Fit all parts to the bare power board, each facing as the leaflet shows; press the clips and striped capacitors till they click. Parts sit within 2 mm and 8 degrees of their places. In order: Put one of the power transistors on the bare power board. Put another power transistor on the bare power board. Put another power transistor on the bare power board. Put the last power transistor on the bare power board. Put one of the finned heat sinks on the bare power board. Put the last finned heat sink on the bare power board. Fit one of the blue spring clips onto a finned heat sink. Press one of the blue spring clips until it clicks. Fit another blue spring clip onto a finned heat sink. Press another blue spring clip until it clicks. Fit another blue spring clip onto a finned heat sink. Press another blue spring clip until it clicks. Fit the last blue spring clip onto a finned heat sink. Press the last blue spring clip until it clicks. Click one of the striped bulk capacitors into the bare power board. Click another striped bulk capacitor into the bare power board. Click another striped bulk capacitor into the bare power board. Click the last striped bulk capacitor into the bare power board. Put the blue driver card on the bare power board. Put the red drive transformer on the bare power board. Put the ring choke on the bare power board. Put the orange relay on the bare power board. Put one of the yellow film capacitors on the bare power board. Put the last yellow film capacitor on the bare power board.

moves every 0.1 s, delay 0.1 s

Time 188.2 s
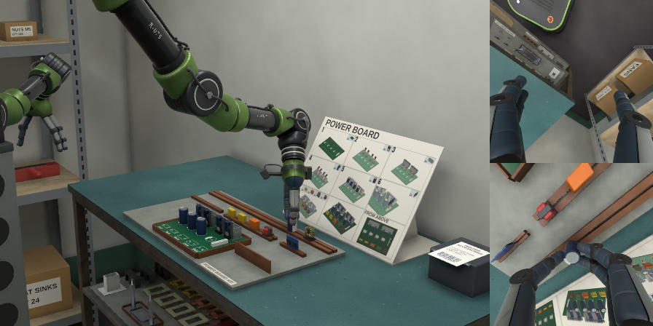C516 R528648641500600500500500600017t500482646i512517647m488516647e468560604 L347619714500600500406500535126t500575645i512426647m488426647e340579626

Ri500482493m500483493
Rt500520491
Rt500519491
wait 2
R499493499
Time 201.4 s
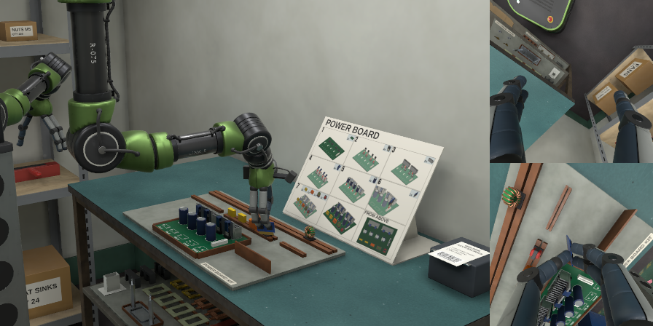C516 R507640614504600495472496404000t500492645i512507646m488507646e422579563 L347619714500600500406500535126t500575645i512426647m488426647e340579627

R458496502496456502500
R458497502496457502500
R459498502496461502500
R463499502496466502500
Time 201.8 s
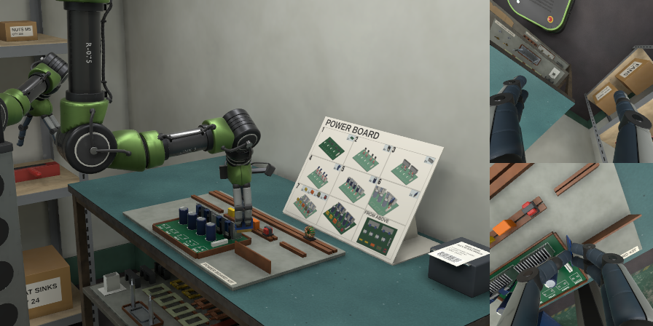C516 R494639615506600492519491402000t500492645i512507646m488507646e418579561 L347619714500600500406500535126t500575645i512426647m488426647e340579627

R468501501496472502500
R475504500497479502500
R483508500498486502500
R491511500
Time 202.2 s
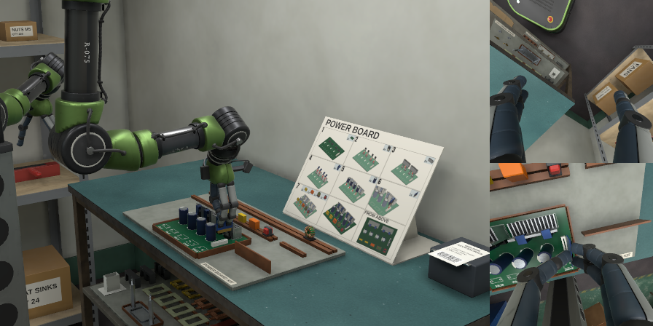C516 R483639616508599490550488414000t500492645i512507646m488507646e416579558 L347619714500600500406500535126t500575645i512426647m488426647e340579627

R496509499
R499506499
hold
hold
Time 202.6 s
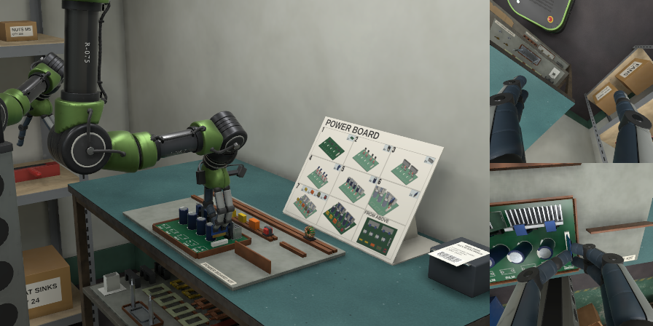C516 R481642616507599490556488418000t500492645i512507646m488507646e416579558 L347619714500600500406500535126t500575645i512426647m488426647e340579627

hold
hold
R499500499498500499500
R499502500496499497500
R499504500495499496500
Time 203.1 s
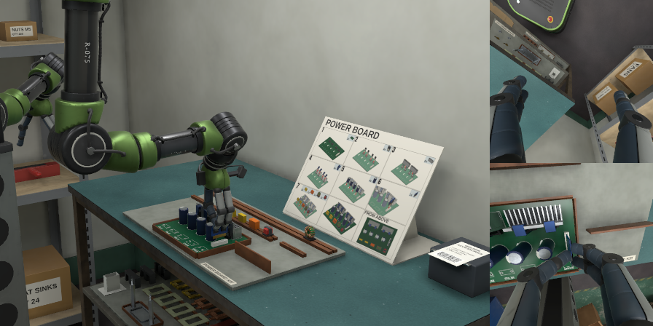C516 R481642616507599489556487418000t500492645i512507646m488507646e416579558 L347619714500600500406500535126t500575645i512426647m488426647e340579627

R499505500
R500505499
R500505499
R500506499
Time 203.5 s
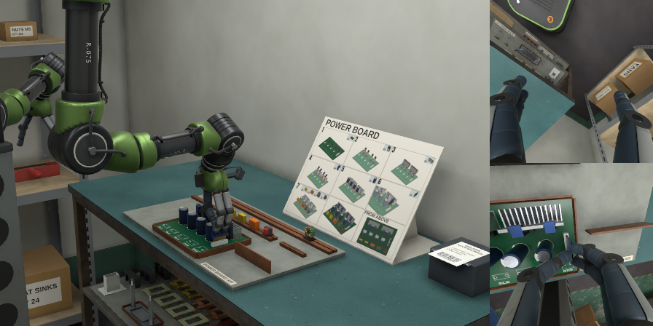C516 R481644616511598485556482419000t500492645i512507646m488507646e417579558 L347619714500600500406500535126t500575645i512426647m488426647e340579627

R500506499
R499506499
R500499499
hold
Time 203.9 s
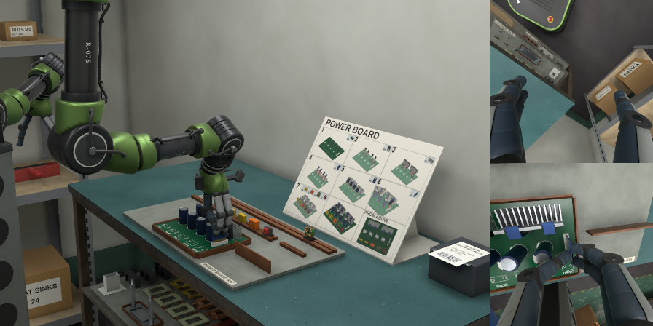C516 R481646615511598485556482419000t500492644i512507646m488507646e417579558 L347619714500600500406500535126t500575645i512426647m488426647e340579627

hold
hold
R499499499
hold
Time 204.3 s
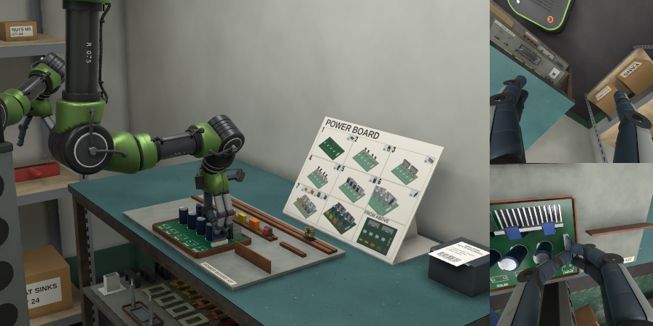C516 R481645616511598485556482419000t500492644i512507646m488507646e417579558 L347619714500600500406500535126t500575645i512426647m488426647e340579627

hold
R499501499
R499502499501500499500
R498504499
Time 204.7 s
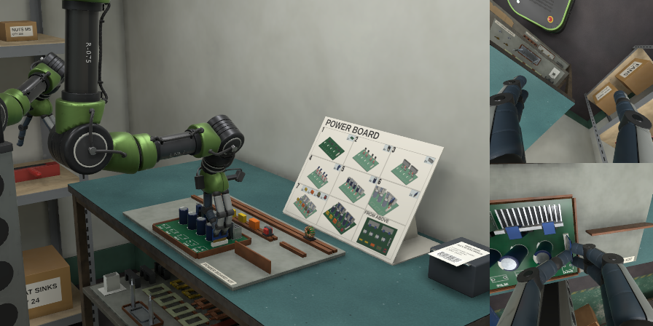C516 R481645616511598485556482419000t500492644i512507646m488507646e417579558 L347619714500600500406500535126t500575645i512426647m488426647e340579627

R499504499
R499504499
R499504499
hold
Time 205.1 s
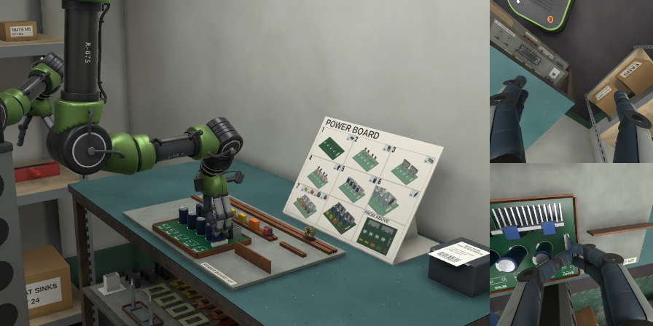C516 R481646615511598486556482419000t500492644i512507646m488507646e416579557 L347619714500600500406500535126t500575645i512426647m488426647e340579627

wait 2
R499500499t500504499i500497499m500497499
R499499499t500501500i500499500m500499500
R500498498t500499500i500501500m500501500
R500497498t500497500i500503500m500503500
R500497498t500496500i500504500m500504500
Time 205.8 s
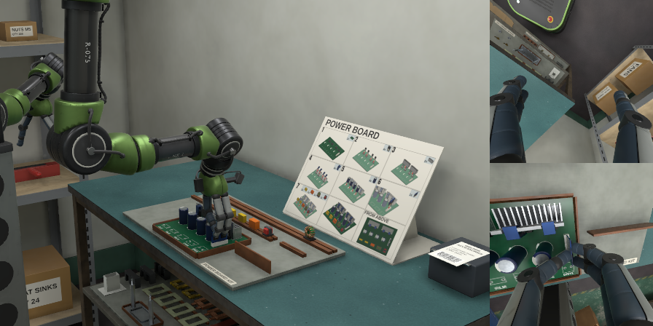C516 R481646615511598486556482419000t500492645i512508646m488508646e416579557 L347619714500600500406500535126t500575645i512426647m488426647e340579627

hold
Rt500497500i500503500m500503500
Rt500497500i500502500m500503500
Ri500502500
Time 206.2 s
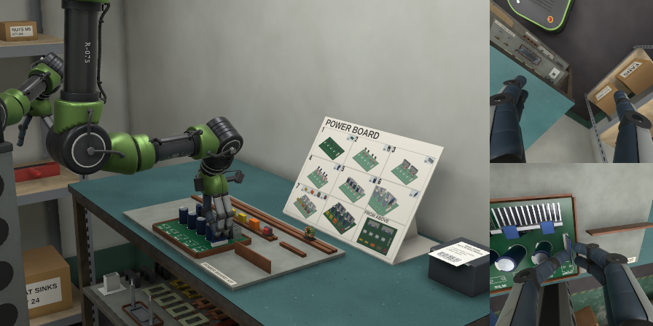C516 R481646615511598486556482419008t500487645i512512646m488512646e416579557 L347619714500600500406500535126t500575645i512426647m488426647e340579627

hold
R500498499
R500493499500499499500
R499488499500497498500t500495500i500505500m500505500
R499485499500492495500
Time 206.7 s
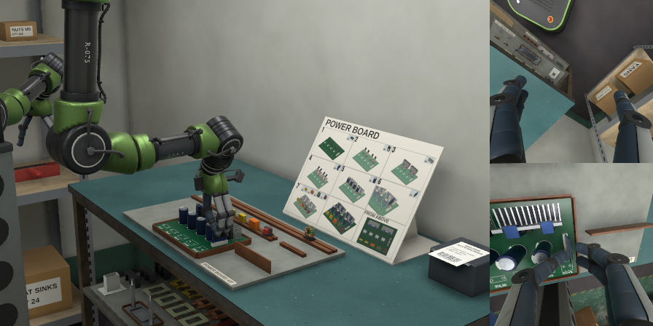C516 R481645615512598486556482419011t500485645i512513646m488514646e416579557 L347619714500600500406500535126t500575645i512426647m488426647e340579627

R498485499500485491500t500495500i500505500
R499485500500477486500t500494500i500506500m500506500
R501485501500469482500
R505485503499464479500
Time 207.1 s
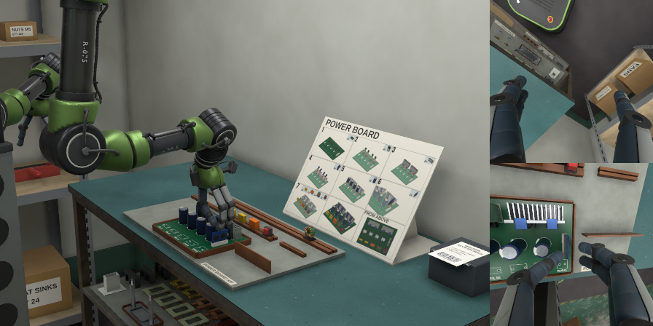C516 R482640615524596489567475430024t500479645i512520646m488520646e414578555 L347619714500600500406500535126t500575645i512426647m488426647e340579627

R508487504497460478500
R511490506496459479500
R512493507494457480500
R514496508492457481500
